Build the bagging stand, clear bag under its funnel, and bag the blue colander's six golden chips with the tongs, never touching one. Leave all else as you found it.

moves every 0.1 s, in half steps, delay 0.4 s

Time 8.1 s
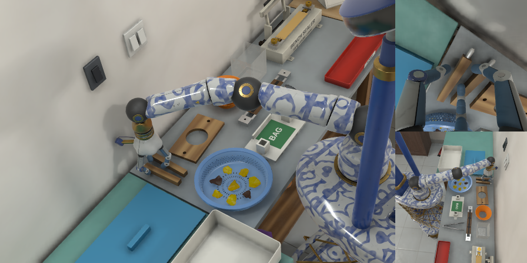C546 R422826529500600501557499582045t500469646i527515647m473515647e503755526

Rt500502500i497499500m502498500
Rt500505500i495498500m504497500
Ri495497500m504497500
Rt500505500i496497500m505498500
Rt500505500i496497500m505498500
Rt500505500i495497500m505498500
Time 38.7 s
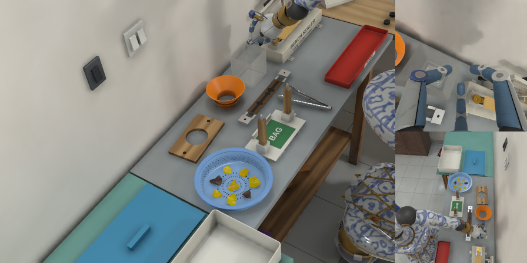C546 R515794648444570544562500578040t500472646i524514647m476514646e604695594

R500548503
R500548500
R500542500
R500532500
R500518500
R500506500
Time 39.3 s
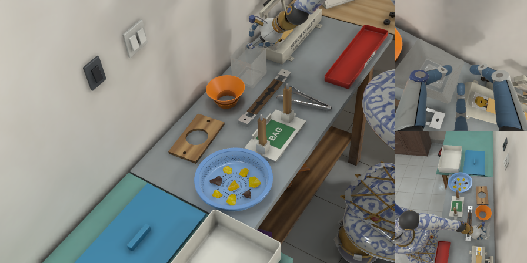C546 R515802648443570543561500580040t500472646i524514647m476514646e603700602

hold
hold
Rt500504500i496497500m504498500
hold
Rt500504500i496497500m504498500
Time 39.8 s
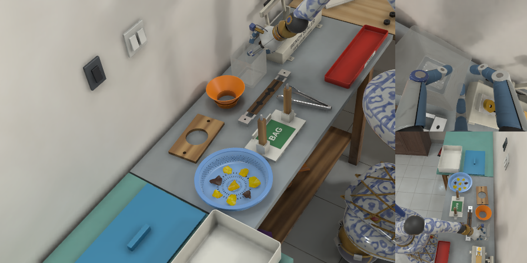C546 R515807648443570543560500580040t500472646i524514647m476514646e602703606

Rt500504500i495498500m504498500
Rt500504500i495498500m504498500
Rt500504500i495498500m504498500
Rt500504500i496497500m504498500
Rt500504500i496497500m504498500
Rt500504500i496497500m504497500
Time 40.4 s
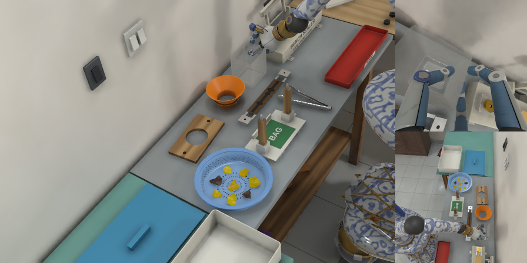C546 R515807648443570543560500580026t500478646i518510647m481511647e602703606

Rt500504500i495497500m504497500
Rt500504500i495497500m504497500
Rt500504500m504498500
Rt500504501m504498500
Rt500501500i497499499m502499499
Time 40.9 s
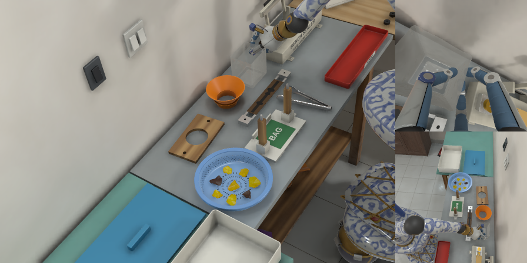C546 R515807648443570543560500580013t500484646i512507647m487507647e602703606

Rt500504498i493496497m506497497
Rt500502500i500501500m501500500
R500486500t500501500i499500500
R501464499t500504498i496497497m504497498
R512436492t500504498i494496497m505496497
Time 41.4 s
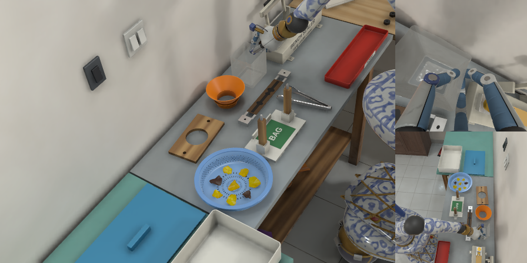C546 R515807648443570543560500580002t500489646i507504646m492505646e602703606

R529416479i495497498m504497498
R542412469i495497498m505497498
R545424467500498500500m505497497
R542436466i497497498m504497498
R535448470500496497500t500503499i499498499m502498499
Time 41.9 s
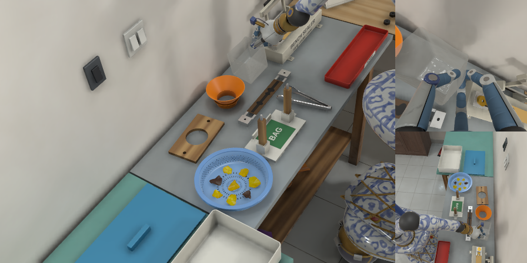C546 R517796646443570543560500580001t500490646i505504646m492505646e607695596

R521464470499492496500t500502499m501499499e542480483
R508476471498486491500i500498499e540488517
R505480473496484490500m501499499
R504480469498484491500t500501500
R500482467496482490500t500503499i498498499m503498499
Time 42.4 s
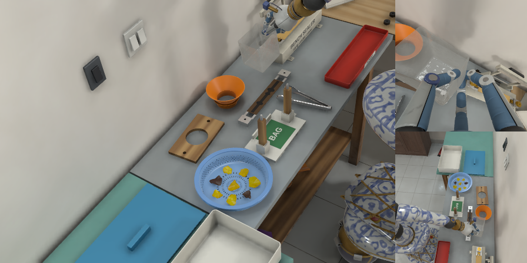C546 R527779637442570541557500582001t500490647i505504646m492505646e620685582

R481496458494468484500i496497498m504497498
R461508449490452480500i497497498m504498498e503528598
R447514445488442481500i498498499m502498499e496552634
R446512447488440484500t500502499m502499499e485572644
R444514448489440488500i499498499m501499499e470592639
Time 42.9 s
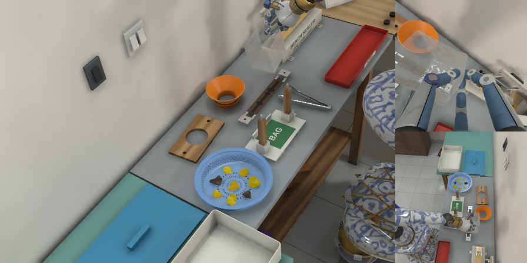C546 R526775628443578528541497591001t500490647i506504646m492505646e628684590

R444516448486440491500e454602618
R444518448485440495500t500501499i499499499
R444518445485440498500m501499500
R444520445484440501500
R443520447483440505500t500504499i496497498m504498498
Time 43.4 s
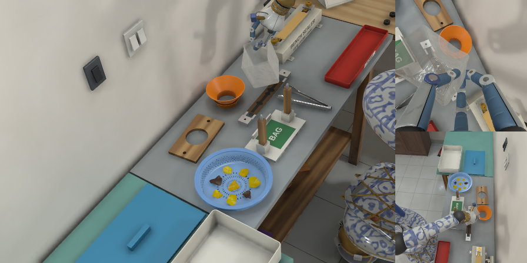C546 R512779613451586491489504599002t500490647i506504646m492505646e622704623

R443520447483442508500t500505498i495496497m505497497
R446520444481442512500
R456522437478444515500t500503499i497497498m503497498e416602474
R472526431478448515500t500502499i498498499m502498499e432602470
R512530421482460513500m501498499e473576497
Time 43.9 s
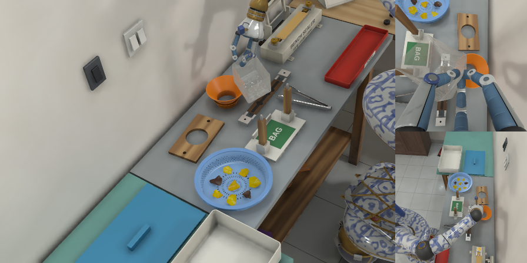C546 R498784597465582454439517577001t500490646i506504646m493505646e601732633

R552530414487474509500t500501499i499498499m501499499e523544531
R576522423494488505500
R578518437499496501500t500501500m501499500
R564512455t500503499i497498499m502498499
R547508471t500505498i495497497m504497497
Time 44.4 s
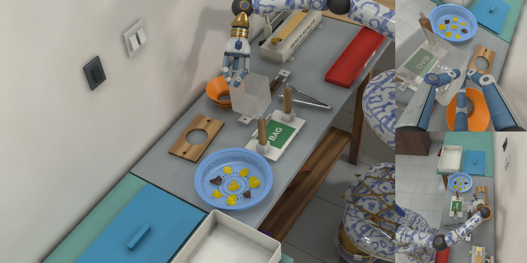C546 R497791577481569430411519542001t500490646i506504646m492505646e589753631

R528506483t500504499i496497498m504497498
R516504491t500503499i497498498m502498499
R507502496t500502499i498498499m502499499
R504500499
Ri499498499m501499499
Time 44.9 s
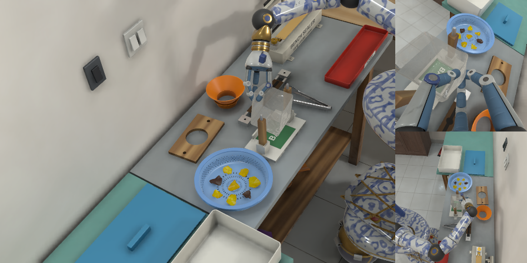C546 R511794565482568429411519541001t500490647i505504646m493505646e599753638

Rt500502499
R500500500m501499500
Rt500501500
hold
hold
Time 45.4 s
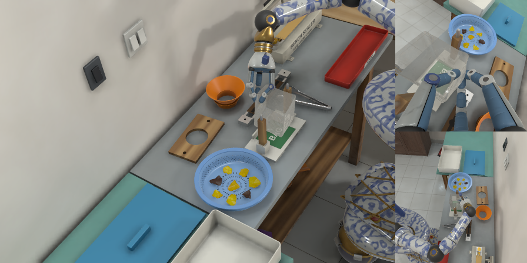C546 R512794565482568429411519541001t500490647i506504647m492505646e599752639

Rm501499499
hold
hold
R504504496496496496500
R510512491491490487500
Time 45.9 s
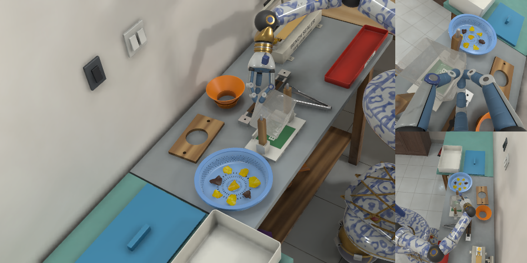C546 R512795565482568429411519541002t500489647i506504647m492505647e599753639

R513524488488486481500
R515532486488486478500
R510536491494490484500
R501538499497494494500
R493528507499498499500
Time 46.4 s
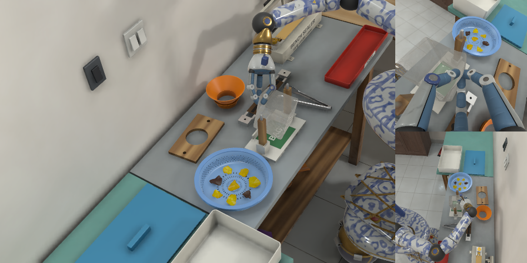C546 R514797563492565425410528534002t500489647i506504647m492505647e596757637

R485518511
R488508508
R496502504
R499500501
hold
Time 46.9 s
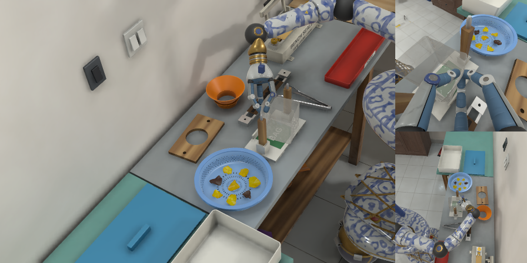C546 R514805563500562422411536528002t500489647i506504647m492505647e592763634

hold
R500498500500506503500
R501496499500510506500
R503494500500512506500
R501496499500512506500
R500502500498510504500
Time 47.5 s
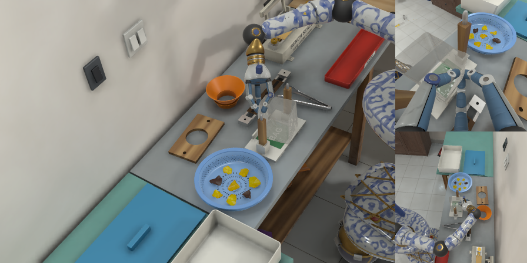C546 R513805563499563422411535530002t500489647i506504647m492505647e592763635

R500506500498508504500i499499500
R500506500
hold
hold
hold
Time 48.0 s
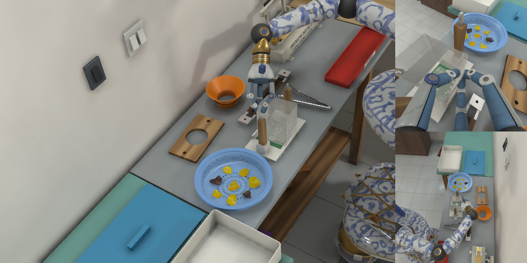C546 R513806563488562422413531538002t500489647i506504647m492505647e597763638

Rt500501499i500499499m500499500
Rt500497500i505502500m496502500
Rt500492500i509505500m492504500
Rt500491500i510506500m492505500
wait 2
Ri502501500
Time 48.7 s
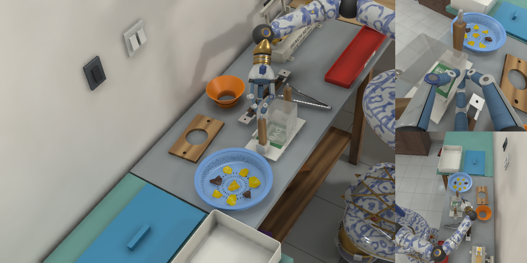C546 R513806563488562422413531538006t500488647i508505647m490505647e598764639

hold
R500488500
R500466500
R501444501e501460499
R501424501e499450496
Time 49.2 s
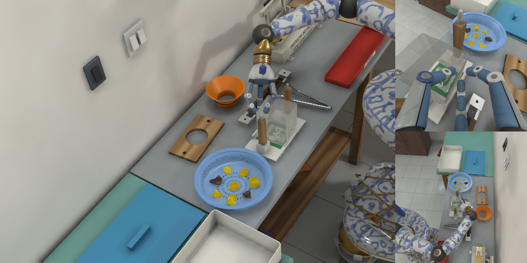C546 R513806563488562422413531538023t500480647i517510647m483510647e598764639

R501422499e499462496
R501436499e499472496
R500462500e500482497
R500484500
hold
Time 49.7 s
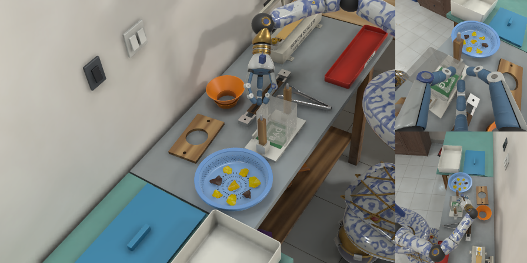C546 R513791563488562423413531539023t500480647i517510647m483510647e598755638

hold
hold
R500484500t500495500i505502500m495503500
R500468500t500489500i510505500m490506500
R500462500t500485500i514508500m486508500
R500468500t500483500i515509500m484509500
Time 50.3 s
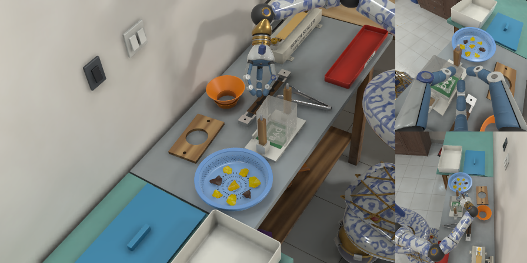C546 R513786563488562422413531538023t500480647i517510647m483510647e598752638

R500480500t500483500i516509500m484509500e499498499
Rt500482500i516509500m484509500e497506500
Rt500482500i517510500m484509500
Rt500482500i517510500m484509500
Rt500482500i516510500m484510500
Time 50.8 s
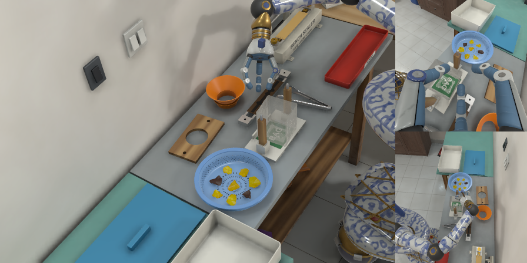C546 R513779563488562422413531538059t500462647i532518647m468519647e598749637

Rt500484499i516509499m484510499
Rt500485499i515509499m484509499 B499504500
Rt500491500 B497510500
Rt500493500 B495517500
Rt500496500 B493522500
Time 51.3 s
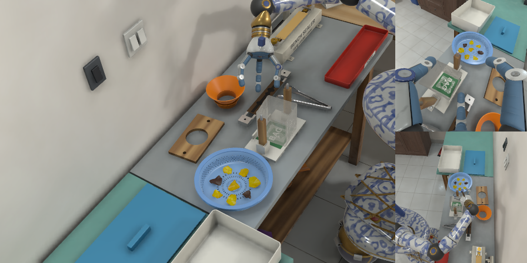C546 R513778563488562422413531538116t500433647i557533647m444533647e598750637

Rt500498500 B492528499
B491533499
Rt500501500 B490537500
B488540500
B487543499
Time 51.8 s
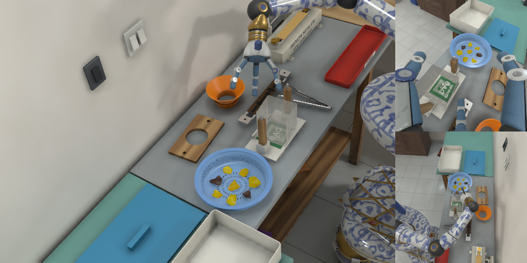C546 R509778557488562422413531538142t500419647i570540646m430540646e592750629

B487545499
B487546499
B487546500
B487546500
B487544500
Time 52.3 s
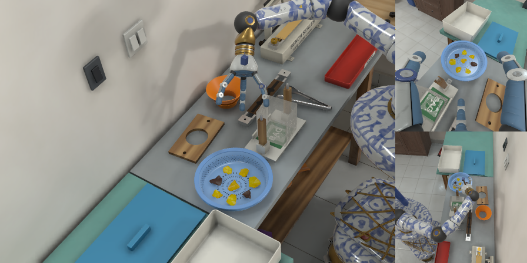C546 R496778539488562422413531539142t500420647i570540646m430540646e579750611

B488541499
B489538499
B490534499
R500500500 B491529500
B493523500
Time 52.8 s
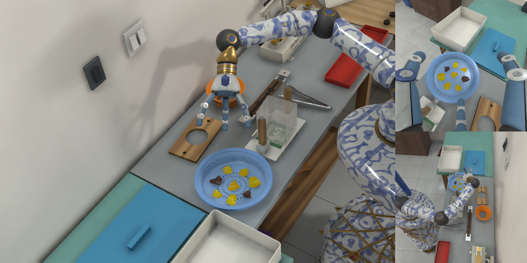C546 R482778519488562422413531539142t500420647i570540646m430540646e565750590

B495518500
B497512500
hold
hold
hold
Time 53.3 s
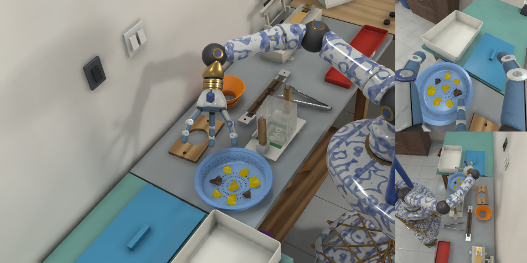C546 R472778505487562423413531539142t500420647i570540646m430540646e557750578

hold
hold
hold
R495508513505508490500
R490520528512516478500
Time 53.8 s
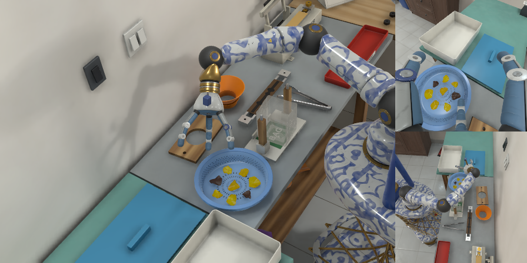C546 R471778504487562422413531539142t500420647i570540646m430540646e556750577

R484534545518528467500
R479542557524538459500
R476546565529546455500
R474550567532550455500
R474552570533552459500
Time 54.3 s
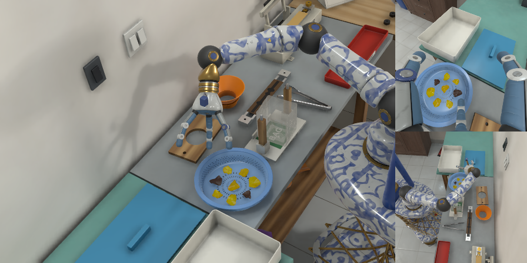C546 R470781508488567427420537548142t500420647i570540646m430540646e555746575

R474552570534554463500
R474552570534558466500
R473552568535560470500
R473552568536562475500
R474552567536562480500
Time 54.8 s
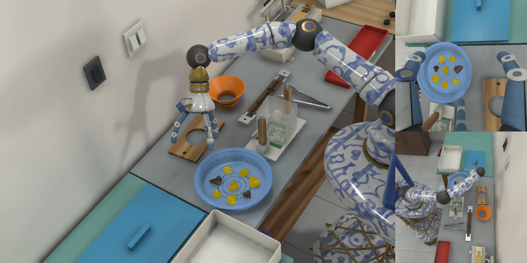C546 R463795526492587452467543584142t500420647i570541646m430540646e548738566

R476546560533556486500
R479540551529546490500
R484530536521534494500
R491522522516522496500
R495512513510514499500
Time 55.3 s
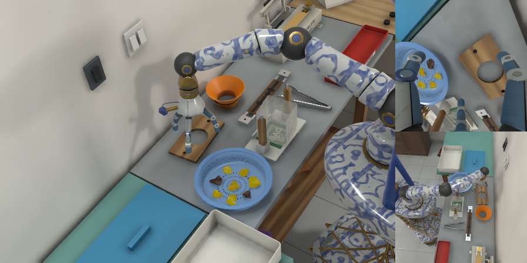C546 R457809546497599484527516595142t500420647i570541646m430540646e538739555

R497508508506508500500
R498504504503504500500
hold
hold
hold
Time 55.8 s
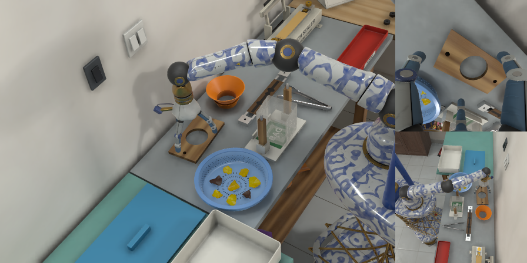C546 R454815554500600499550501587142t500420647i570541646m430540646e534742551

R499518501
R496536501
R496548501
R496550501
R499546501
